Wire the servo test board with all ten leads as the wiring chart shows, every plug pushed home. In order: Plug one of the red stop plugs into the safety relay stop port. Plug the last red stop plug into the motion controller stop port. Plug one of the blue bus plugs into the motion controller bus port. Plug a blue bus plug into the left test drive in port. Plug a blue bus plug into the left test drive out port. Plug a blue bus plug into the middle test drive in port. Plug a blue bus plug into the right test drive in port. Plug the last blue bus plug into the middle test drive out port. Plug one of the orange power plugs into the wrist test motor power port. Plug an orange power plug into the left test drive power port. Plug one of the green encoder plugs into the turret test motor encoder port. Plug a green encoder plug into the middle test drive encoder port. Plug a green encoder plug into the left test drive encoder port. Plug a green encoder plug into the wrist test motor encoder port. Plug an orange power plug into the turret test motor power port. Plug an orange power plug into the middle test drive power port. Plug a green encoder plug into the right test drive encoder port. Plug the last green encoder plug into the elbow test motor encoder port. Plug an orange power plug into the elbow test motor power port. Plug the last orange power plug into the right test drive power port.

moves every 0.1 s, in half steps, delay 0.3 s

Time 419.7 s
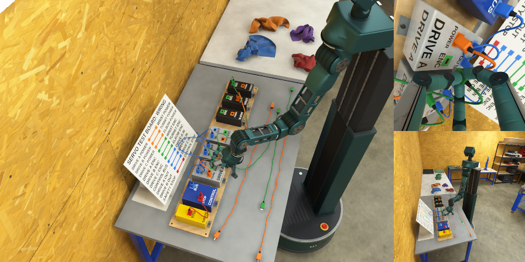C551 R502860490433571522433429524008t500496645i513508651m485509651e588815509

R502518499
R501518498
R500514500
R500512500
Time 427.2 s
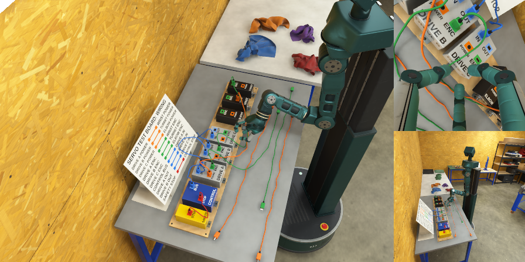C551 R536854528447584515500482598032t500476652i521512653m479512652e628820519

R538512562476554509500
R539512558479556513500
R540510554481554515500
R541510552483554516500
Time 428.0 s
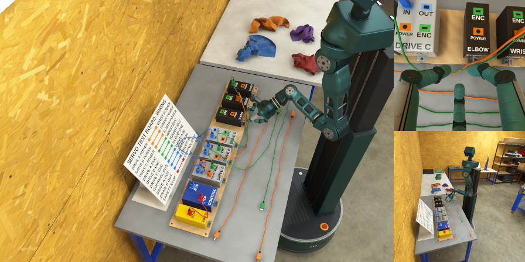C551 R552858555449583523569524568032t500476652i521512653m479512652e632816499

R545512545488556519500
R545512545488554519500
R545510545490554520500
R547510546489556522500
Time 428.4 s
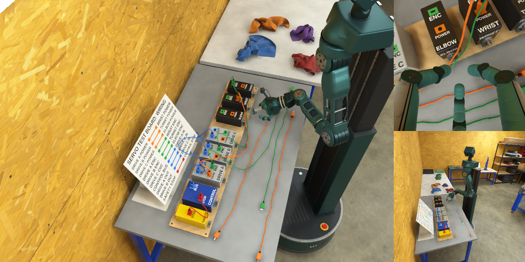C551 R561860565450580535586540532032t500476652i521512653m479512652e629813490

R549510544489556522500
R549510544491554524500
R551510545491554524500
R555510546490554526500
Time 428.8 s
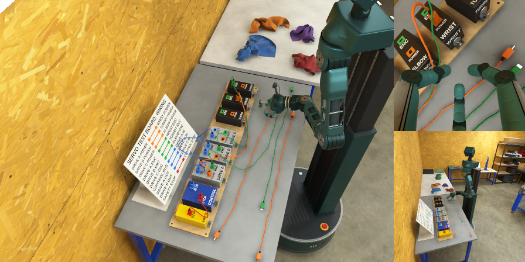C551 R571862575455576547584554492032t500476652i521512653m479512652e623812484

R555508546490552526500
R551508545491548524500
R545506539492542520500
R533504529493532517500
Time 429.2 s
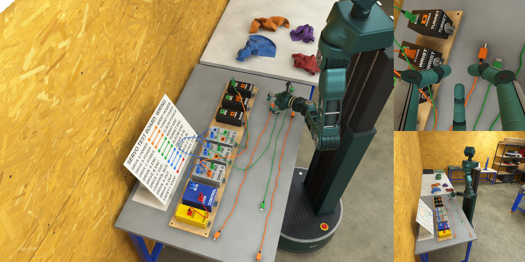C551 R583864586462572558558567454032t500476652i521512653m479512652e617812483

R522502517496520511500
R512502510499510504500
R505500504500504500500
hold
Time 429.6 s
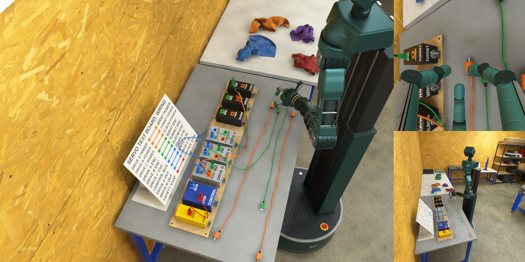C551 R591866593468571563535570438032t500476652i521512653m479512652e616812485

hold
hold
B496500507
B489500520
R500500500 B480499536
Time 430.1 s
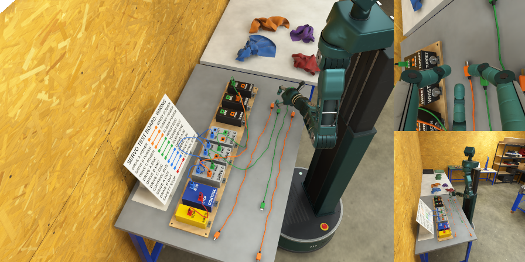C551 R593866595470571564530571436032t500476652i521512653m479512652e616813485

B473499548
B467498557
B463498564
R500500500 B460498570
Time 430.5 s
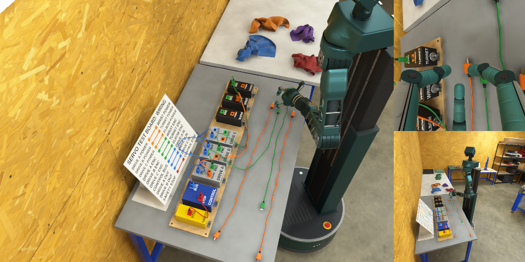C551 R592866593466571562535570438032t500476652i521512653m479512652e623813485

B459498572
B460498573
B463498569
B467498561
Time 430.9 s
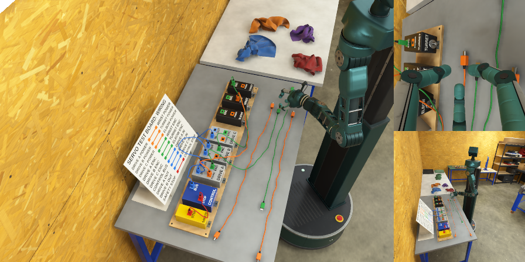C551 R596866588455571554545571446032t500476652i521512653m479512652e646813488

B473499551
B480499536
B488499522
R496500499 B497500509
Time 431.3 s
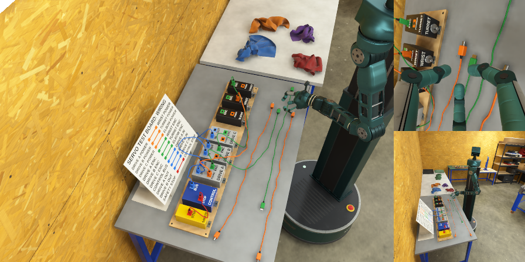C551 R600866584445571544555571456032t500476652i521512653m479512652e669813496

R498500499 B510500502
B524500501
B538500502
B549500503
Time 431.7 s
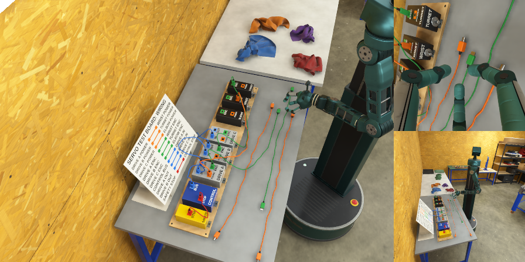C551 R601866583442571540558571460032t500476652i521512653m479512652e677813500

B557500503
B561500502
B561500502
B557500501
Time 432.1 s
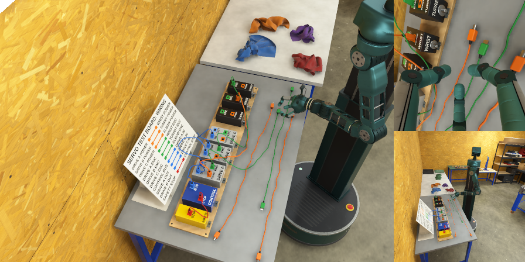C551 R591866574442571540558571460032t500476652i521512653m479512652e665813490

B549500500
B538500500
B524500500
hold
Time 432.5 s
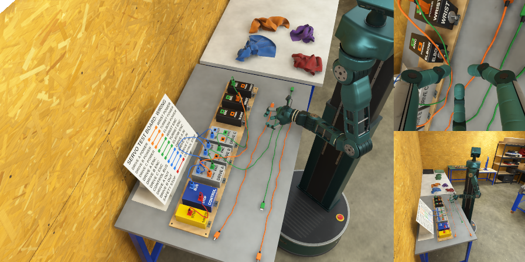C551 R571866556442571540558571460032t500476652i521512653m479512652e647813473

B502500494
B502500484
B506500472
R496502499 B509500463
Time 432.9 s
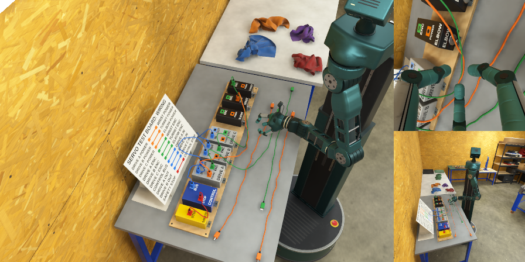C551 R562866548442571540559571460032t500476652i521512653m479512652e638813466

B512500456
R496500499 B514500449
B516499441
B518499434
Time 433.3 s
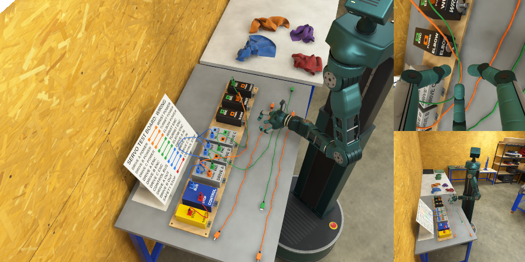C551 R564866552444571544555571456032t500476652i521512653m479512652e633813464

B519499429
B520499424
R498500499 B521499421
B522499418
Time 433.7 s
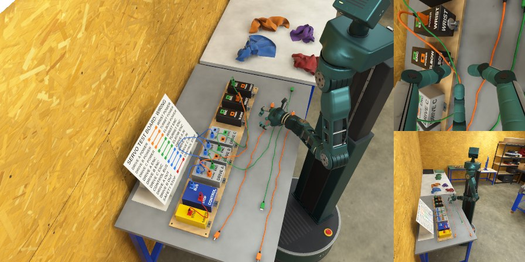C551 R567866559453571552547571447032t500476652i521512653m479512652e620813461

B523498416
B522498416
B522498419
B521498422
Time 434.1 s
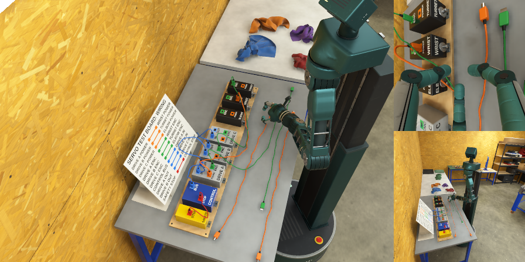C551 R572866568466571562534571438032t500476652i521512653m479512652e601813460

B520499425
B519499430
B518499434
B516499441
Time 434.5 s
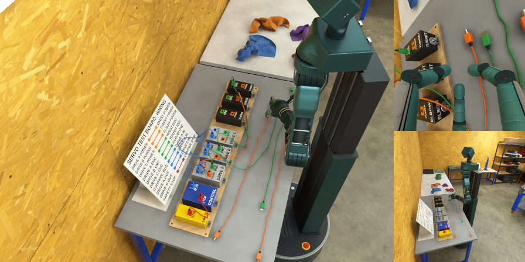C551 R580866576482571568518571431032t500476652i521512653m479512652e582813465

B514499449
B511499458
B509499467
B506500476
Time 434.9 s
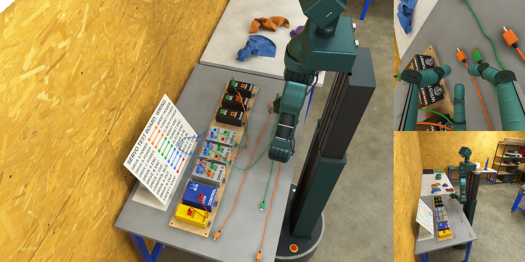C551 R588866581496571570504571429032t500476652i521512653m479512652e568813471

R500500500 B504500486
R498500499
hold
hold
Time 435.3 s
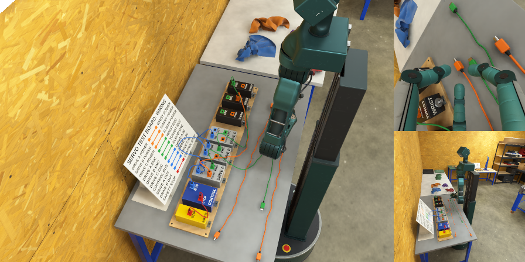C551 R592866583503571571497571429032t500476652i521512653m479512652e561813476

hold
R500502500
R498506499502502499500
R498518499
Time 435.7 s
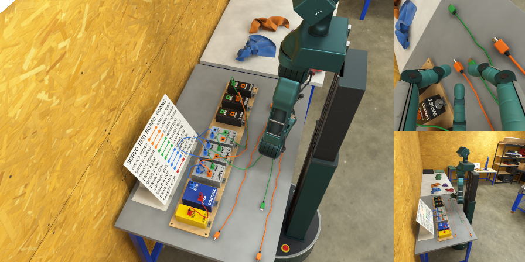C551 R592866583504571570496571429032t500476652i521512653m479512652e561813476

R499532498502502499500
R501542498500504500500
R501546498
R500540500498502501500
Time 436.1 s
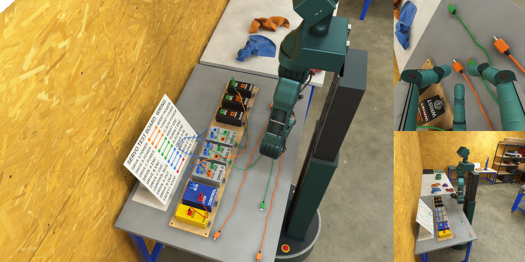C551 R592867583505570571496571430032t500476652i521512653m479512652e561813476

R500528500
R498514499
hold
R500500500
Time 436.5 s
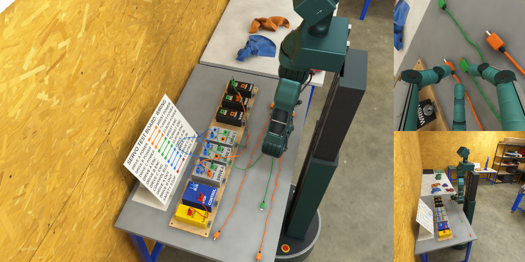C551 R592876583506570571494571430032t500476652i521512653m479512652e564814478

hold
hold
R500504506
R500510515
R501516523498498499500
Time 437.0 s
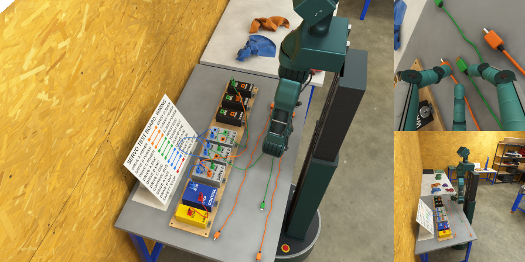C551 R592878583506570571494571430032t500476652i521512653m479512652e564815479

R504520528
R502524528
R502522521
R502516515
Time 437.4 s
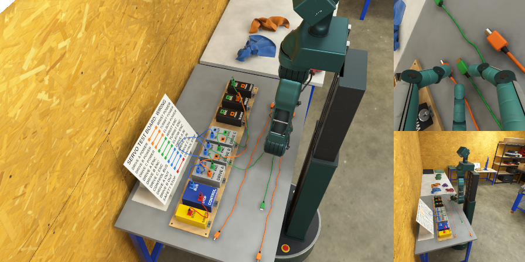C551 R592880585506571570495571429032t500476652i521512653m479512652e567816481

R500510508t500502500i497498500m502499500
R499508502t500504500i495497500m504498500
R500506500t500504500m504498500
R500506500t500501500i499499500m501499500
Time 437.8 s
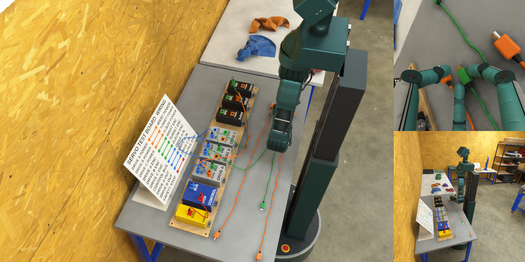C551 R593885590506571570495570429032t500476652i521512653m479512652e570818487

R500506500t500504498i494496497m506496497
Rt500510495i487492492m513493493
Rt500515493i480488488m520489489
Rm519489489
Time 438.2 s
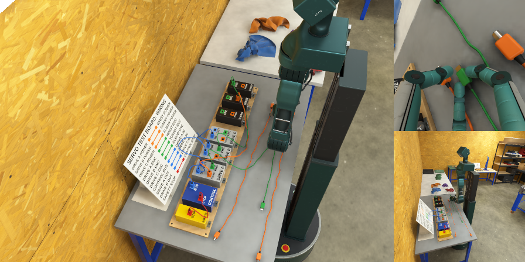C551 R592885591506571570495571429023t500480652i517510652m483510652e570818487

Rt500503499i485491492m514492492
Rt500501500i482490490m517490490
Ri482489489m518490490
Rt500501499
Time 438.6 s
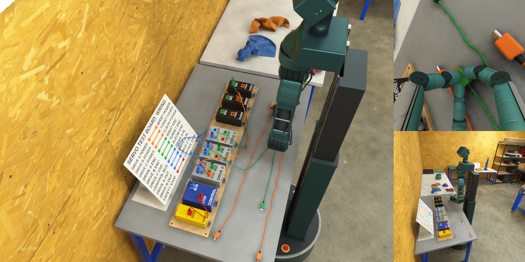C551 R592886591506571570495570429011t500493646i514508651m485508651e570818488

Rm518490489
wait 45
R500498500
R499492498
R497480495
R497466491
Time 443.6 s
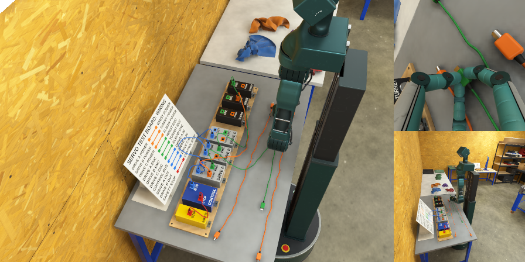C551 R592886591506571570495570429010t500495645i514508651m485508650e570818488

R497458489
R497458489
R497464491
R496474493
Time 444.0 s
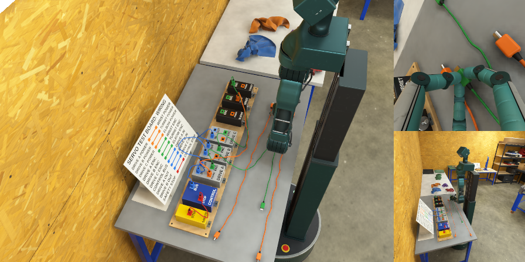C551 R592881589506571570495570429010t500495645i514508651m485508650e569817484

R499484496
hold
hold
hold
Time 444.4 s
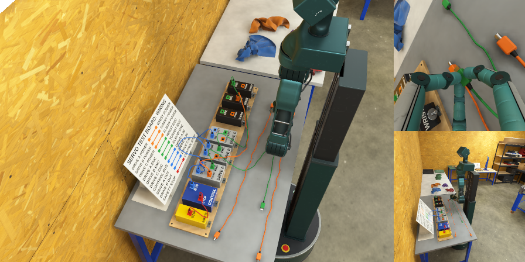C551 R591874587506571570495570429010t500495645i514508651m485508650e568815479

hold
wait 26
R493492496502496501500
R482484490504490501500
R467472479505480504500
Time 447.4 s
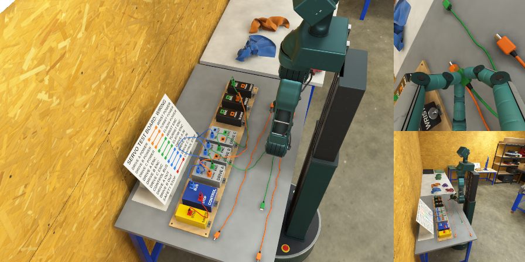C551 R591874587506571570495570429010t500495645i514508651m485508650e567815479

R452460473507470504500
R440452465505464506500
R431444458500458506500
R430438454495454509500
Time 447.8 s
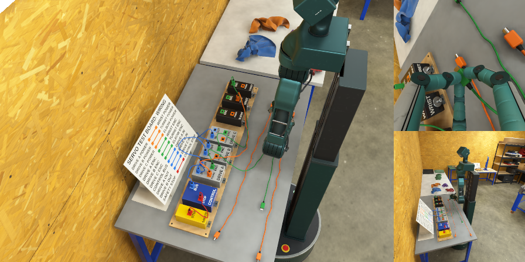C551 R586869584497569572501572431010t500495645i514508651m485508650e564814477

R432434450492454512500
R433432446490452514500
R433428440487450515500
R436426435485450516500
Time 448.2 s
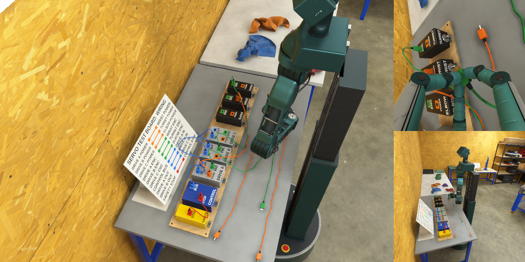C551 R572857575472569567518572434010t500495645i514508651m485508650e552810475

R440426429485450516500
R446428431487452517500
R454436438489456515500
R466452454492468512500
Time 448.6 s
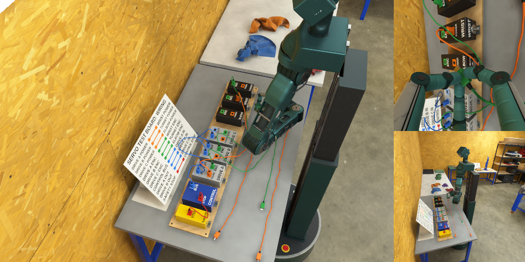C551 R557842561446570546534568435010t500495645i514508651m485508650e545809479

R478468468495478509500
R490484484498488506500
hold
hold
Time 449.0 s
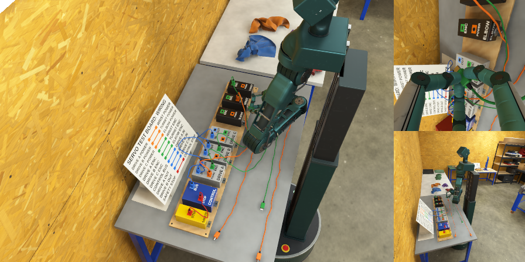C551 R548830548430568524544567440010t500495645i514508651m485508650e545810482

hold
hold
hold
hold
hold
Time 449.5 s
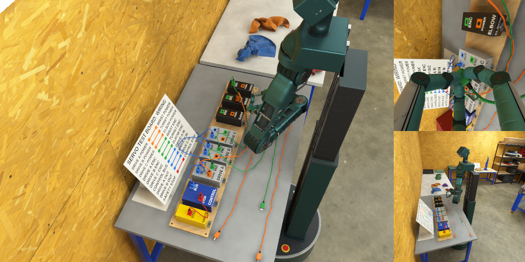C551 R547829547428566521545567442010t500495645i514508651m485508650e546811482

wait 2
B498500503
B494500511
B488500524
R502498499 B481499536
R503498497 B474499547
B469498556
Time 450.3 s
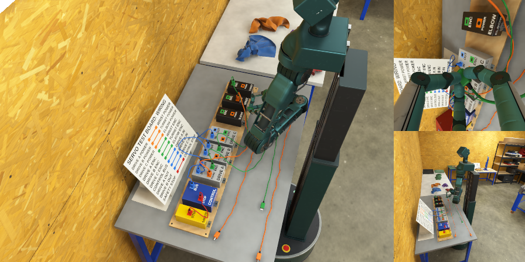C551 R547829546428567520546567442010t500495645i514508651m485508650e548811482

B465498564
B462497571
B459497575
R500500500500498500500 B457497578
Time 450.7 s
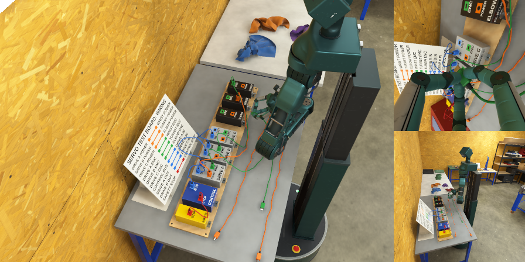C551 R553829535426566509554567450010t500495645i514508651m485508650e566810470

B456497579
B457497580
B458497577
B460497572
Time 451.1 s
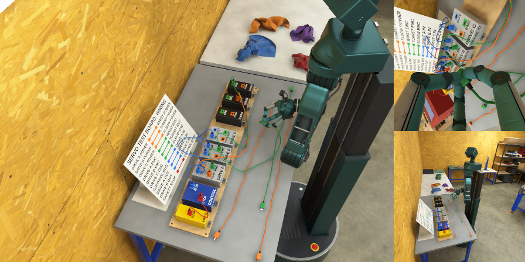C551 R562829523426567494563567462010t500495645i514508651m485508650e585810462

R497500503 B464497566
B468498559
B473498548
B477499539
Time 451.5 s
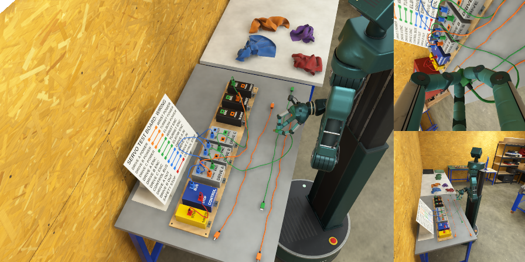C551 R577829511429566477570567477010t500495645i514508651m485508650e612811457

B484499528
B490499517
R498500501500502500500 B496499506
B497499494
